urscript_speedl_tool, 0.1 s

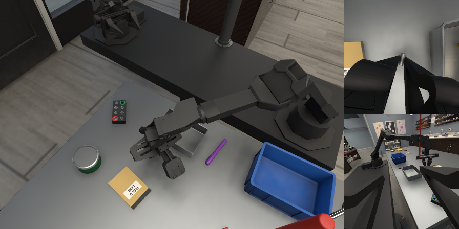R -124 457 667, 68 13 -73, -72 -11 -69, 66. L -33 647 306, -15 98 15, 84 4 54, 8. Camera 690, 4 82 57, 100 -5 0

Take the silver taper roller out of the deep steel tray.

speedl(in_tool([0.000, 0.000, 0.000, 0.00, 0.00, 0.00]), a=5) # right
rq_move(0) # right
speedl(in_tool([-0.018, 0.006, 0.085, -0.12, -0.02, -0.16]), a=5) # left
rq_move(239) # left
